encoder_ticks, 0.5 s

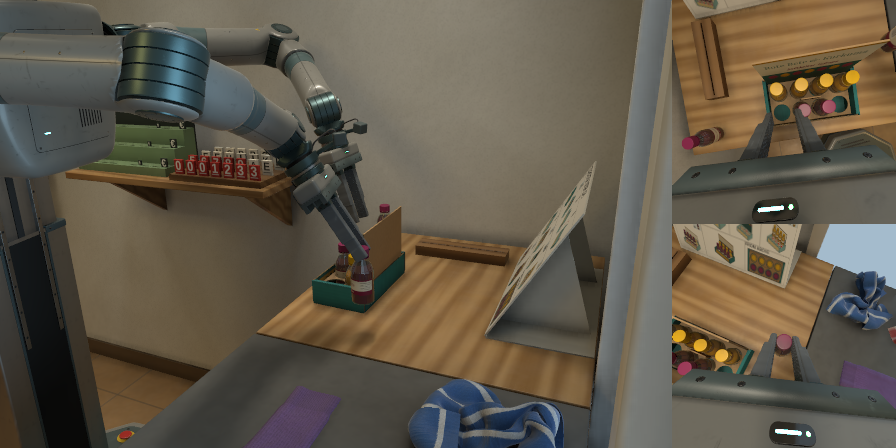R joints 89 2 -112 96 -128 70 -80, 648 108 175, 53 7 -84, 13 -99 0, 27. L joints 94 67 -119 118 63 -54 52, 558 386 150, 31 -5 -95, -16 -99 0, 40. Torso joints 774. Base. Camera 941 -837 561, -32 89 -32, 94 33 -4
3062,2075,778,3141,590,2848,1133,27,3119,2812,689,3394,2762,1430,2640,40,774,0,0,2048

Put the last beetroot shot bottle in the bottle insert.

3057,1924,818,3182,620,3007,1296,24,3179,2885,662,3213,2988,1408,2297,43,774,0,0,2048
